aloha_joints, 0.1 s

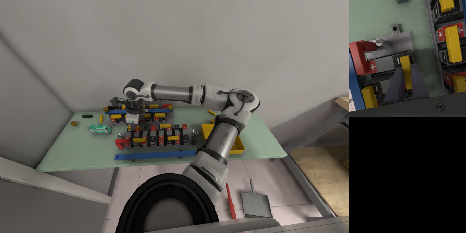R joints 49 97 -85 125 -78 74 -11, 621 161 73, 1 28 -96, 100 -5 0, 13. Torso joints 604. Base. Head -6 48. Camera 248 -8 543, 66 -7 -75, -11 -99 0
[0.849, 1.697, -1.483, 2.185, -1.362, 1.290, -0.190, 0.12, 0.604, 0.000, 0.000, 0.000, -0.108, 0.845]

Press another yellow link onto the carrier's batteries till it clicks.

[0.844, 1.702, -1.482, 2.181, -1.357, 1.296, -0.188, 0.21, 0.604, 0.000, 0.000, 0.000, -0.108, 0.845]
